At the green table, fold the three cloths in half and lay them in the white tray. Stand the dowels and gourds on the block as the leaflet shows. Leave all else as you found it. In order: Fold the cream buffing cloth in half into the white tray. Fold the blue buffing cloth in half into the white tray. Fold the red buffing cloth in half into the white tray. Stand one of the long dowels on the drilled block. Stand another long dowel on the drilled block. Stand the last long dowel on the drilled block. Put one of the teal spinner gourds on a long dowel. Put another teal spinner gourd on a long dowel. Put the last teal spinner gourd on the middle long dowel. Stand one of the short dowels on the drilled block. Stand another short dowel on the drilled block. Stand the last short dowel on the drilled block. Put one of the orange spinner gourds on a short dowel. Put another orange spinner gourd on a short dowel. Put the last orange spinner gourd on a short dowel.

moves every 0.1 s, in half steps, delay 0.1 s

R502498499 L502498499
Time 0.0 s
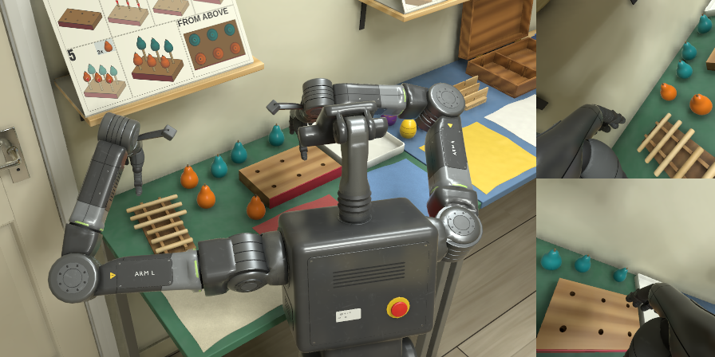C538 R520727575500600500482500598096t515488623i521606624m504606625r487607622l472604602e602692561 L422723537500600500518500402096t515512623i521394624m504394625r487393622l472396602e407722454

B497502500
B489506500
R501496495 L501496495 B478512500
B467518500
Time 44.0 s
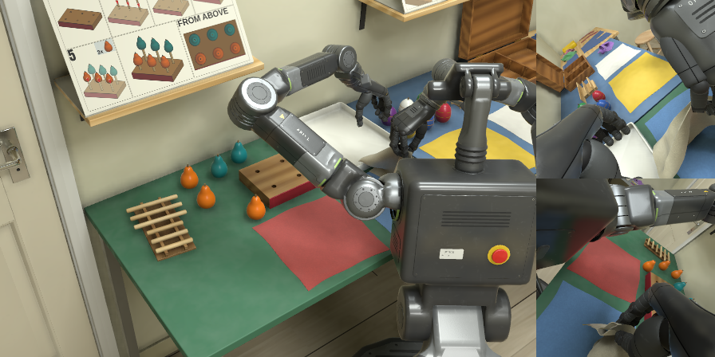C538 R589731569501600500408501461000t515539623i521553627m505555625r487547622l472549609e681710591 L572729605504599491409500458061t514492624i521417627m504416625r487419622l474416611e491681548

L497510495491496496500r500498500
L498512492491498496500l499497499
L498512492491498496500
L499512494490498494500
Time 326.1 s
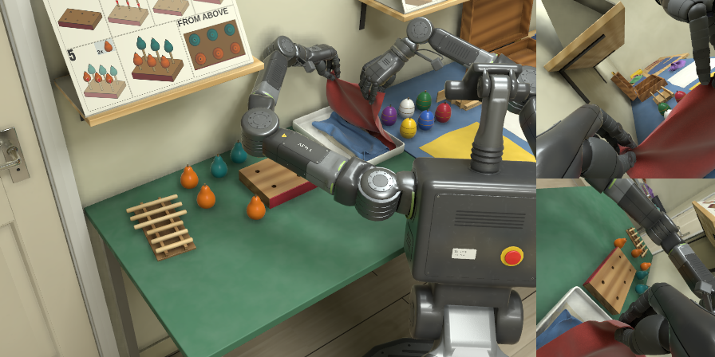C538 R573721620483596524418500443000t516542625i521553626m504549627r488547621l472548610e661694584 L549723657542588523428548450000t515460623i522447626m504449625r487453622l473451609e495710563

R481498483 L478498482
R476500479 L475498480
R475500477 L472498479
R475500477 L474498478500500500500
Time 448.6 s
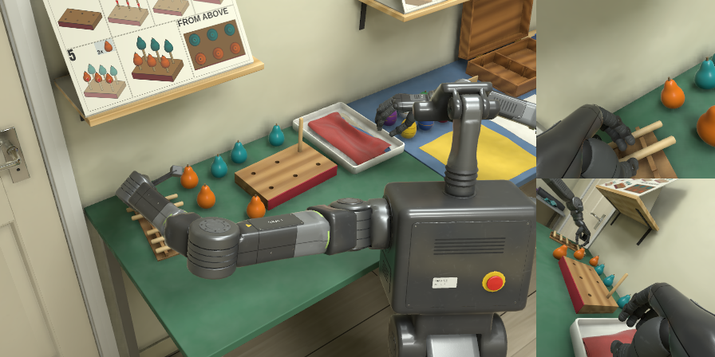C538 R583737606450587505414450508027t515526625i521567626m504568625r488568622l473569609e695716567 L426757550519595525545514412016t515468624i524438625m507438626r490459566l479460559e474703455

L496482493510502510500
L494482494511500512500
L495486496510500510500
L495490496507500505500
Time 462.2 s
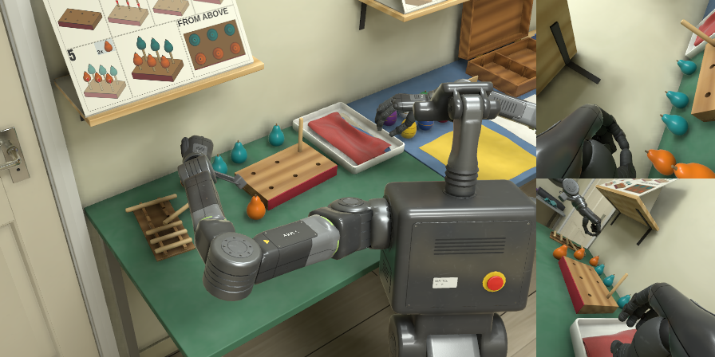C538 R583737606451587505414450508027t515526625i521567626m504568625r488568622l473569609e695716567 L455733562470580552482548414000t517460607i519448608m506457573r490460566l479461559e483701442

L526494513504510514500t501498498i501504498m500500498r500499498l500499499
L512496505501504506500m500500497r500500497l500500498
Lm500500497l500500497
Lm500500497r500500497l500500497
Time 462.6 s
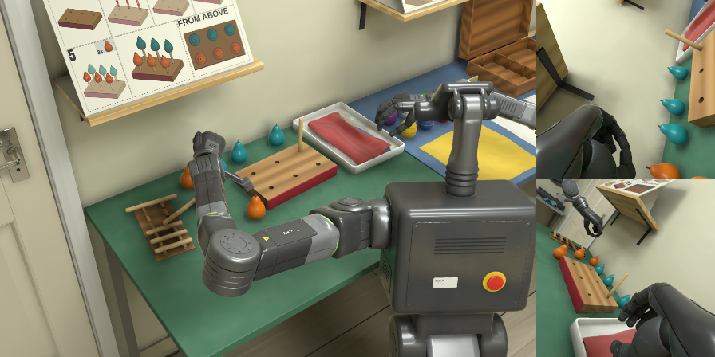C538 R583737606451587505414450508027t515526625i521567626m504568625r488568622l473569609e695716567 L460732566466576555471547417000t518460606i519449608m506457572r490460565l479461558e482700443

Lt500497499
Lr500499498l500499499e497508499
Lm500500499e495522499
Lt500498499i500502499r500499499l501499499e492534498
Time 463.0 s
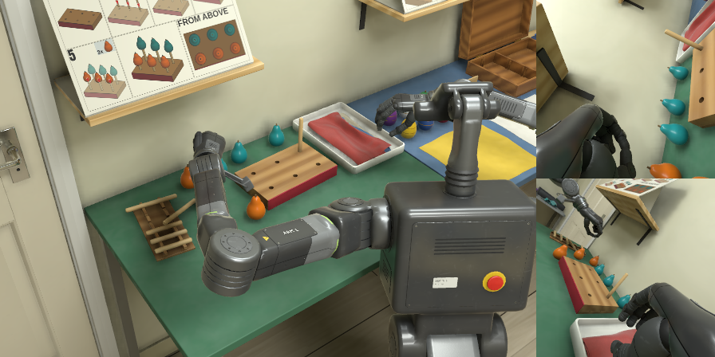C538 R583737606451587505414450508027t515526625i521567626m504568625r488568622l473569609e695716567 L460732566466576555471547417000t518460606i520449608m506457569r490460562l478461556e482700443

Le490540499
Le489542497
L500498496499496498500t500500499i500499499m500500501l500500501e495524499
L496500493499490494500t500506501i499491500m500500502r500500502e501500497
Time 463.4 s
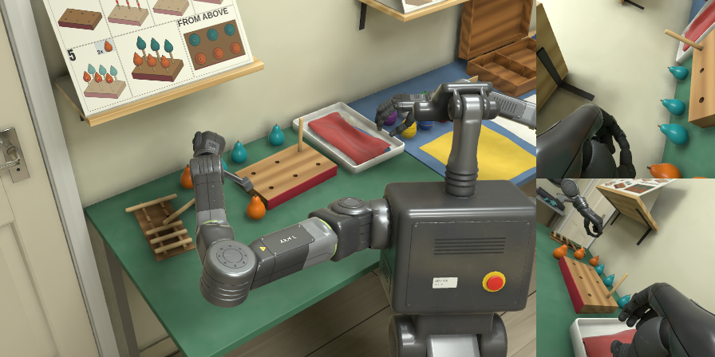C538 R583737606451587505414450508027t515526625i521567626m504568625r488568622l473569609e695716567 L460732566466576555471547417000t518460606i519449608m506457569r490459561l479460555e481708443

L491502489498482489500t500511500i499486500m500501504r500502503l500500503e511472496
L487502485499478487500t500511501i498487500r500502504l500500502
L487506485498476485500m500500502r500501503
L487506485498474485500t500503500m500499502l500500501
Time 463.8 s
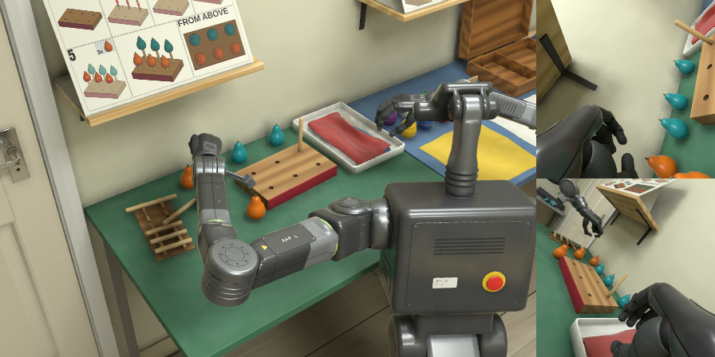C538 R583738606451587504414450508027t515526625i521567626m504568625r488568622l473569609e695716567 L458733564465579550484548414007t517469607i518437608m506457572r490460564l478460557e482704442

L487508485498474485500r500499501
L486508483499474482500
L487510485499474482500i500501500l500501501
L485510486498474485500
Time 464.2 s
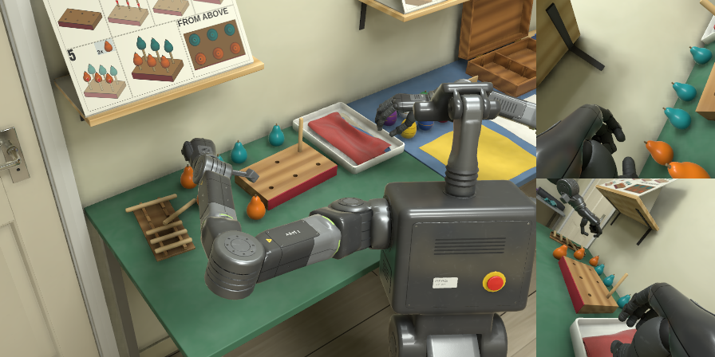C538 R583737606451587505414450508027t515526625i521567626m504568625r488568622l473569609e695716567 L454736560466584543505547412012t518472607i517434608m506457574r490460566l478460558e484701441

L486510487498474485500
L486510487498474485500l501500501
L486512487498474485500l501500501
L485512486498474485500
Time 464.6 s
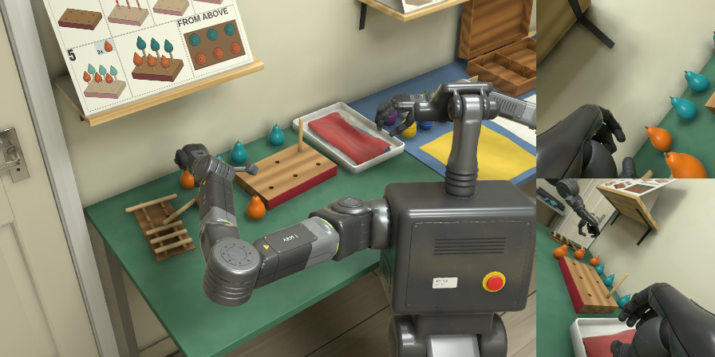C538 R583737606451587505414450508027t515526625i521567626m504568625r488568622l473569609e695716567 L451739558469588536527544415012t518472607i517434608m506457574r490460566l478461559e483705441

L486514487497474483500
L486514487497474483500
L484514488498476485500e489510509
L484514488498476485500
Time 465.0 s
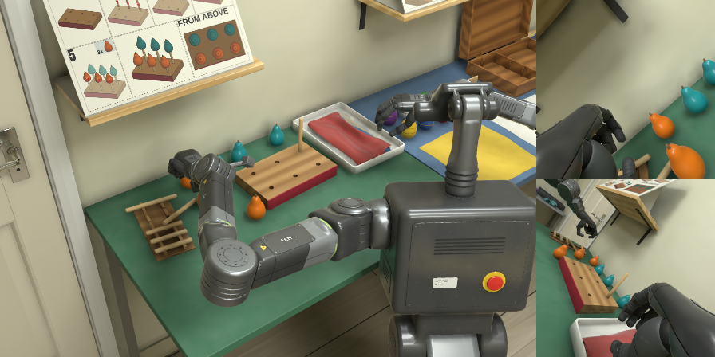C538 R583737606451587505414450508027t515526625i521567626m504568625r488568622l473569609e695716567 L448742555474592529547539421012t518472607i517434608m506457574r490460566l479461560e481706443

L483514487498474485500
L483514487497474483500
L483516487497474483500e492490514
L481518488498474485500e493488516
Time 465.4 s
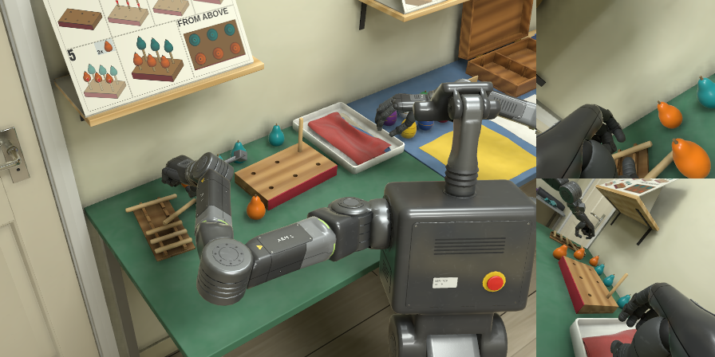C538 R583737606451587505414450508027t515526625i521567626m504568625r488568622l473569609e695716567 L444746552480595524565531430012t518472607i517434608m506457574r490460566l479461560e479707445

L484520488498474485500
L487524489498476485500
L491532492498478485500
L495540496497480488500
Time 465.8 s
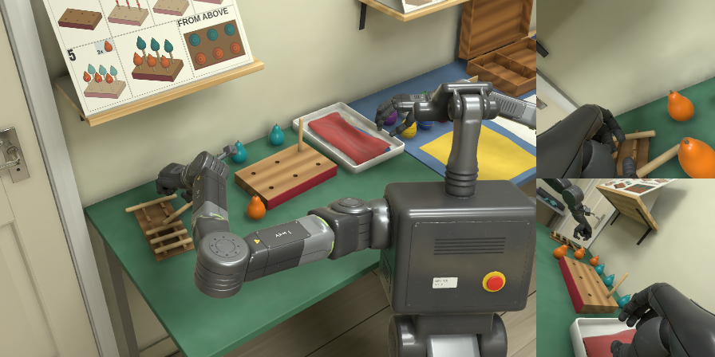C538 R583737606451587505414450508027t515526625i521567626m504568625r488568622l473569609e695716567 L441751550487597520579522443012t518472607i517434608m506457574r490460566l479461560e477706448

L499540498499488494500
L501536497
L501520497
L502506499500500500500
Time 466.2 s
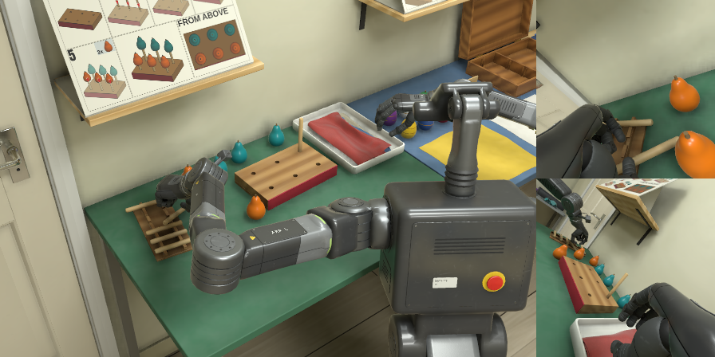C538 R583737606451587505414450508027t515526625i521567626m504568625r488568622l473569609e695716567 L440759550491598518585517451012t518472607i517434608m506457574r490460566l479461560e476707450

hold
hold
hold
L502498499
L502502499
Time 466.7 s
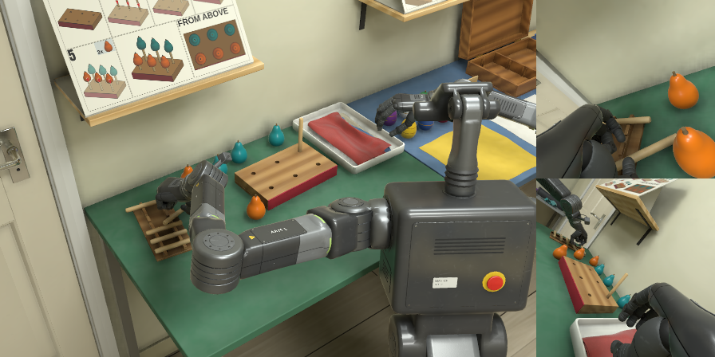C538 R583737606451587505414450508027t515526625i521567626m504568625r488568622l473569609e695716567 L440761550491598518585517451012t518472607i517434608m506457574r490460566l479461560e475707451

L502506499
L503508498
L503510498
L503510498
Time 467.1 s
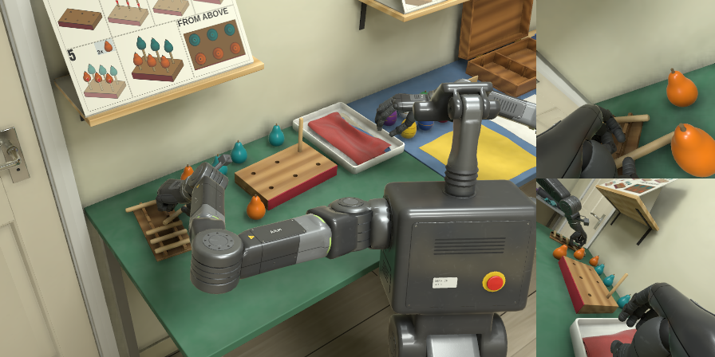C538 R583737606451587505414450508027t515526625i521567626m504568625r488568622l473569609e695716567 L440763550491598517585517451012t518472607i517434608m506457574r490460566l479461560e475707451

L502510499
L502510499
L502510499
L502508499
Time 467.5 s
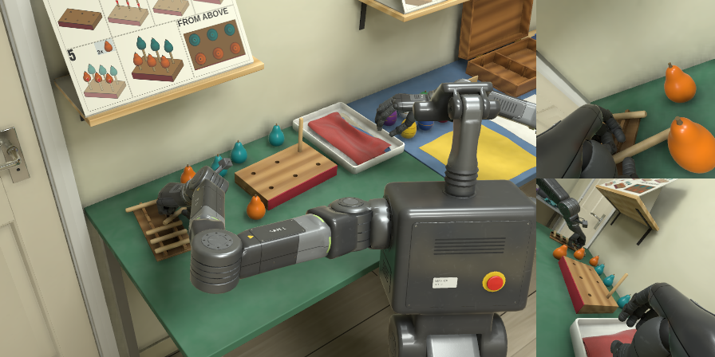C538 R583737606451587505414450508027t515526625i521567626m504568625r488568622l473569609e695716567 L440765550491598518585517451012t518472607i517434608m506457574r490460566l479461560e475707451

L502506499
L501504497
hold
hold
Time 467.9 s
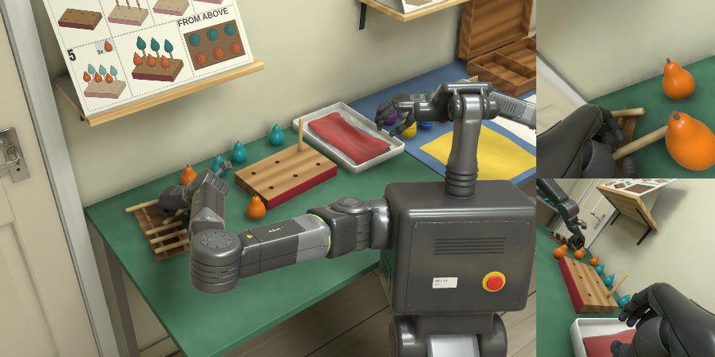C538 R583737606451587505414450508027t515526625i521567626m504568625r488568622l473569609e695716567 L440767550491598517585517451012t518472607i517434608m506457574r490460566l479461560e475708451

hold
Lt500495500i501505500
L502498499
Li501505500
Li500505500
Lt500499500i500505500
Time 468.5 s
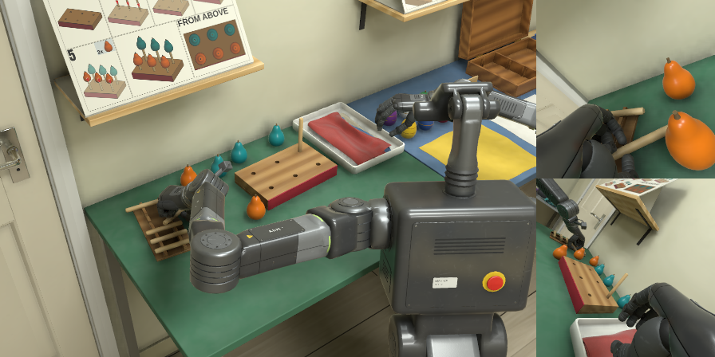C538 R583737606451587505414450508027t515526625i521567626m504568625r488568622l473569609e695716567 L440767550491598518585517451005t518468607i518439608m506457574r490460566l479461560e475708451

Lt500503500i500505500
Li501505500
Lt500499499i500501499
L503498498t500495498i500502498m500500498r500500498l500500498
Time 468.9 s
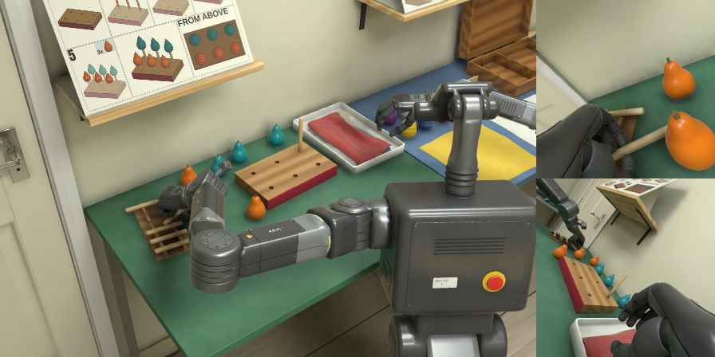C538 R583737606451587505414450508027t515526625i521567626m504568625r488568622l473569609e695716567 L440767550491598518585517451004t517469607i518444608m506457574r490460566l479461560e475708452

Li500502498m500500497r500500497
Li501504498m500500497l500500497
Lm500500497r500500497
Lt500497499m500500497r500500497l501500498
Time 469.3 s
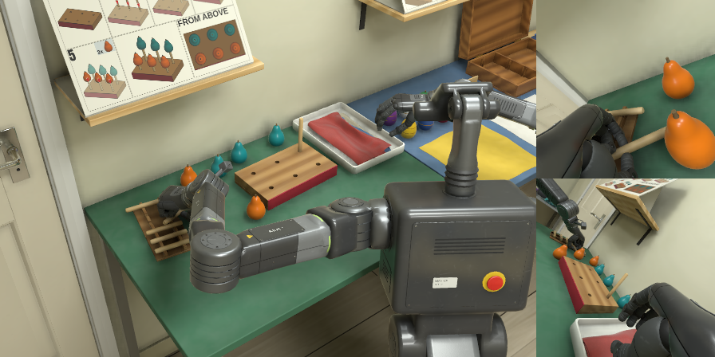C538 R583737606451587505414450508027t515526625i521567626m504568625r488568622l473569609e695716567 L440767550491598517585517451001t517466606i519444608m506456571r490460564l479461558e475708451

Lm500500497l501499498
Lm500500497r500500497l501499498
hold
Lm500500497r500499498l500500498
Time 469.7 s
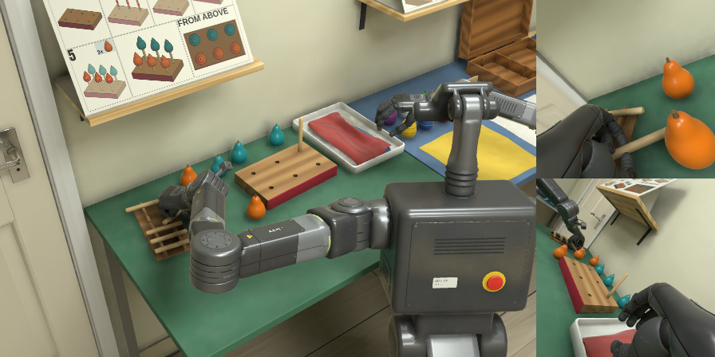C538 R583737606451587505414450508027t515526625i521567626m504568625r488568622l473569609e695716567 L440767550491598518585517451001t517466606i519444608m506456567r490460560l479460555e475708451

hold
hold
Lm500499499r499499499l500499499
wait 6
L501490497
L500484496
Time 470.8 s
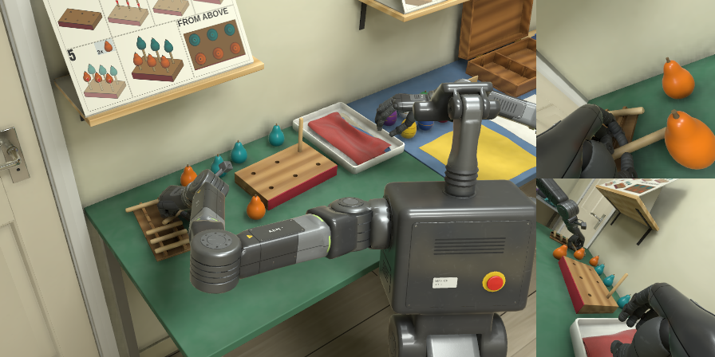C538 R583737606451587505414450508027t515526625i521567626m504568625r488568622l473569609e695716567 L440767550491598518585517451002t517466606i519444608m506455564r490459558l478459552e475708451

L500482496
L500482496
L499482494
L499482494
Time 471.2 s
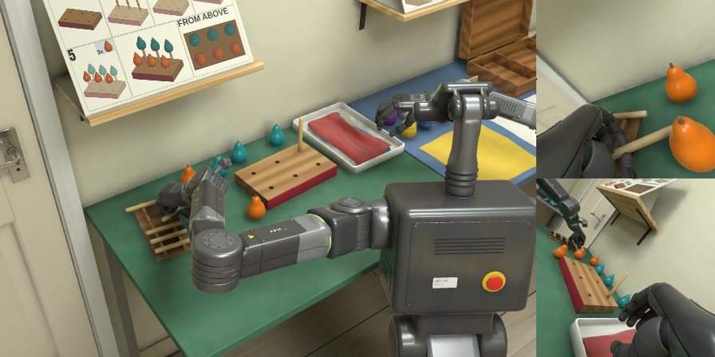C538 R583737606451587505414450508027t515526625i521567626m504568625r488568622l473569609e695716567 L440764549491598518585517451002t517466606i519444608m506455564r490459558l478459552e475707451

L499482494
L500484496
L501490497
hold
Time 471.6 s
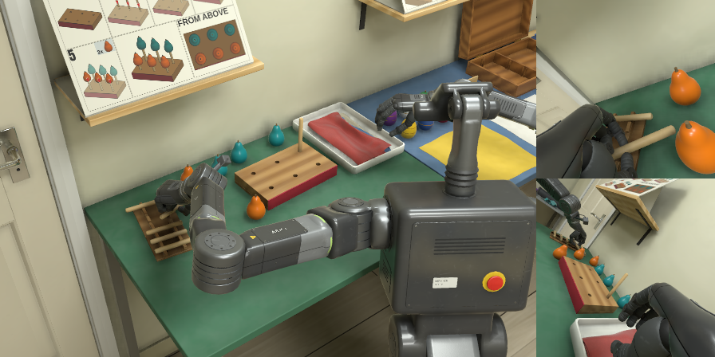C538 R583737606451587505414450508027t515526625i521567626m504568625r488568622l473569609e695716567 L440762548491598517585517451002t517466606i519444608m506455564r490459558l478459552e476706450

L502496499
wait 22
L499480494e503504494
L496464489
L496444489501502502500
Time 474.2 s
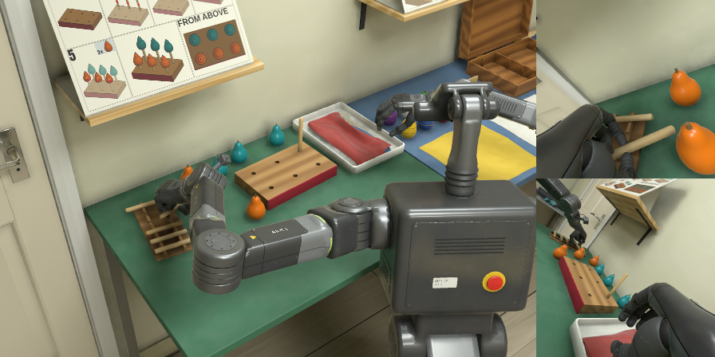C538 R583737606451587505414450508027t515526625i521567626m504568625r488568622l473569609e695716567 L439760548491598517585517451002t517466606i519444608m506455564r490459558l478459552e476706449

L499432491500504504500
L505426501499510510500
L512428514498516517500
L516444521498520520500
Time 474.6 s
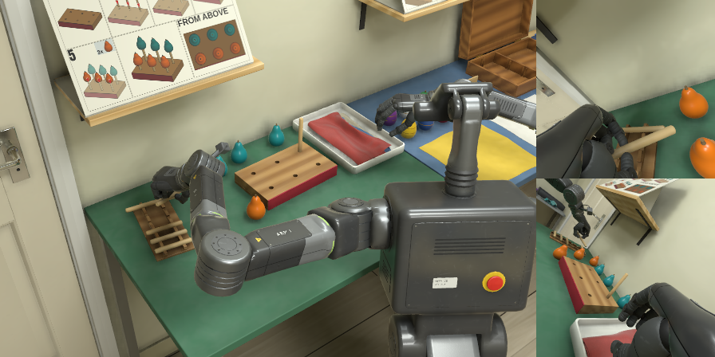C538 R583737606451587505414450508027t515526625i521567626m504568625r488568622l473569609e695716567 L439748547488598518583520448002t517466606i519444608m506455564r490459558l478459552e479704447

L520458523498522520500
L521472525500522521500
L524480525500522521500e493508504
L526484524500520521500
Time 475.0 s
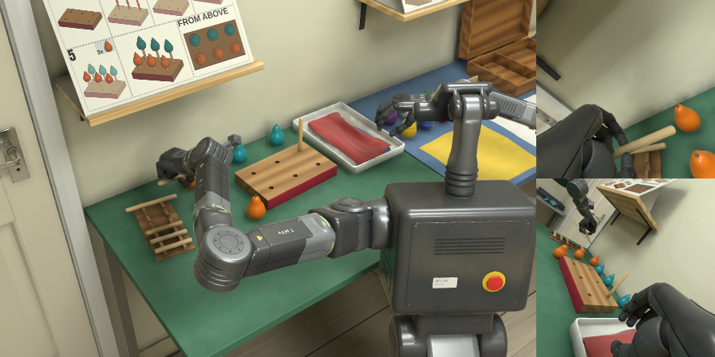C538 R583737606451587504414450508027t515526625i521567626m504568625r488568622l473569609e695716567 L442739552477595519571530436002t517466606i519444608m506455564r490459558l478459552e478703448

L526486524500520521500
L528488528499522522500
L529488527498522520500
L530488529499520519500
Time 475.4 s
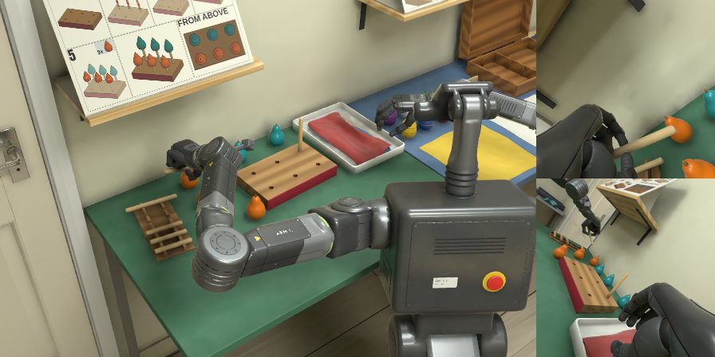C538 R583737606451587505414450508027t515526625i521567626m504568625r488568622l473569609e695716567 L446736558466591523555539426002t517466606i519444608m506455564r490459558l478459552e477704449

L529490527500520521500
L532492528500522521500
L531492526499522522500
L531492526499520522500
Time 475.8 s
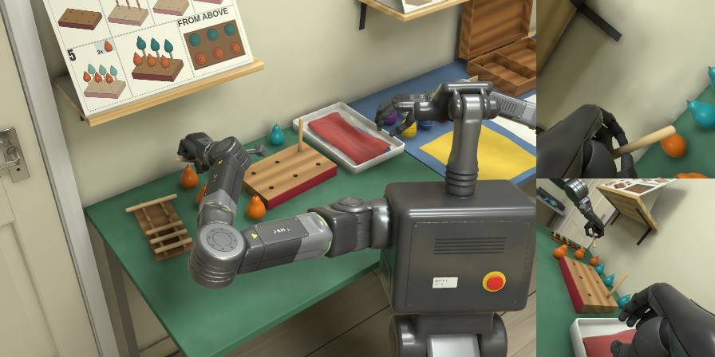C538 R583737606451587505414450508027t515526625i521567626m504568625r488568622l473569609e695716567 L452734564457586528537545419002t517466606i519444608m506455564r490459558l478459552e475704452

L534494527500520521500
L535494524499522519500
L534494522498522520500
L534494522499522522500
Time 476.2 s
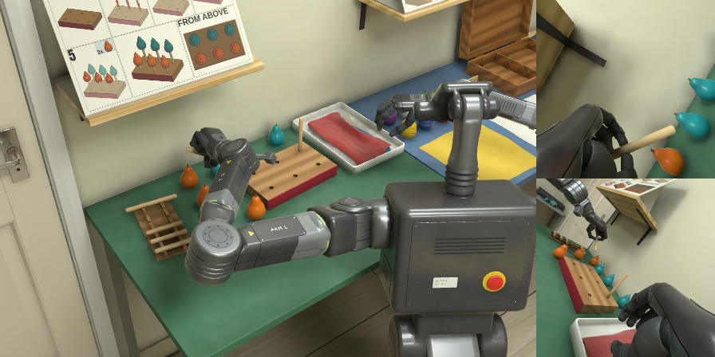C538 R583737606451587505414450508027t515526625i521567626m504568625r488568622l473569609e695716567 L458734570449579534518548414002t517466606i519444608m506455564r490459558l478459552e473705455

L534496519500520521500
L533498518500520521500
L533498518499522522500
L533496518499522522500
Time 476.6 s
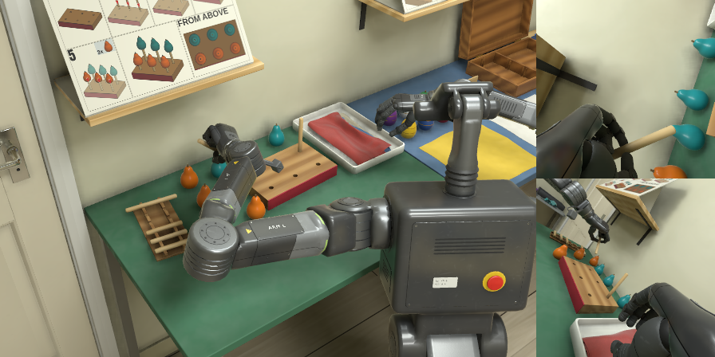C538 R583737606451587505414450508027t515526625i521567626m504568625r488568622l473569609e695716567 L464733575443572541498548412002t517466606i519444608m506455564r490459558l478459552e472706457

L532496516498520520500
L532496516499520519500
L531496517500522521500
L531496517500522521500
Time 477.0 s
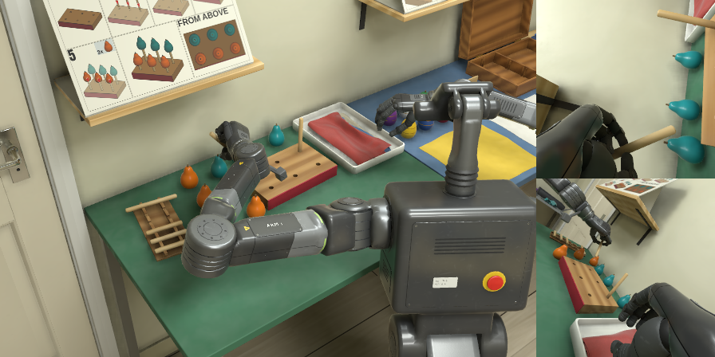C538 R583737606451587505414450508027t515526625i521567626m504568625r488568622l473569609e695716567 L471732579440564549478545414002t517466606i519444608m506455564r490459558l478459552e471706459

L531498517499522522500
L532498516498522520500
L532498516498520520500
L531496517500520521500
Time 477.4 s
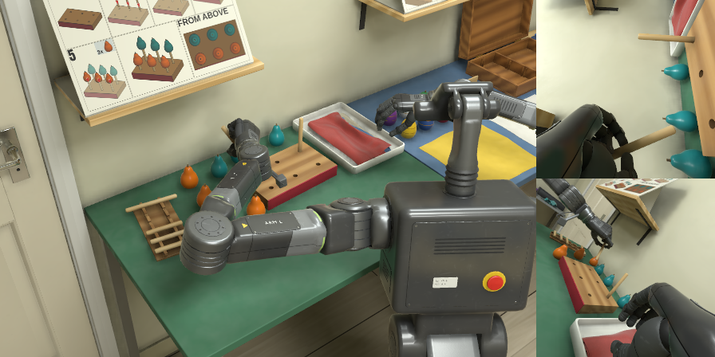C538 R583737606451587505414450508027t515526625i521567626m504568625r488568622l473569609e695716567 L477732584440555557458539418002t517466606i519444608m506455564r490459558l478459552e470706462

L531496517500522521500
L531498517499522522500
L533498518498522520500
L534498519499520519500
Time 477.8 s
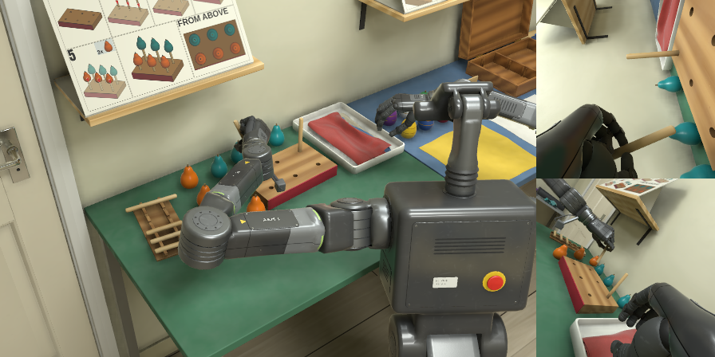C538 R583737606451587505414450508027t515526625i521567626m504568625r488568622l473569609e695716567 L483732588441547566441531425002t517466606i519444608m506455564r490459558l478459552e468706465

L535496521500520521500
L535498521499522522500e491506528
L537498520499522522500
L537498520499520519500
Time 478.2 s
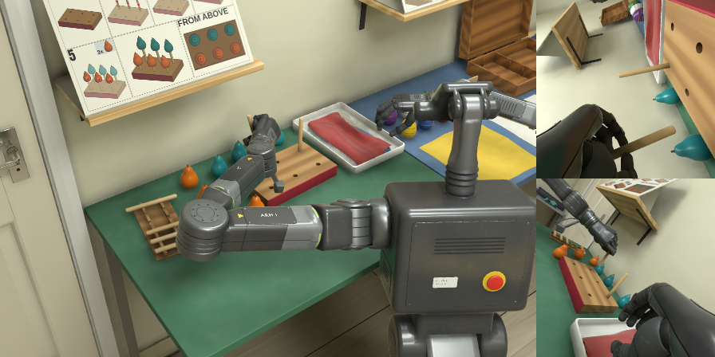C538 R583737606451587505414450508027t515526625i521567626m504568625r488568622l473569609e695716567 L490732593445539574427521435002t517466606i519444608m506455564r490459558l478459552e467706471

L540500521499520519500
L544510521498522520500
L547516521499522522500
L541516515500516516500
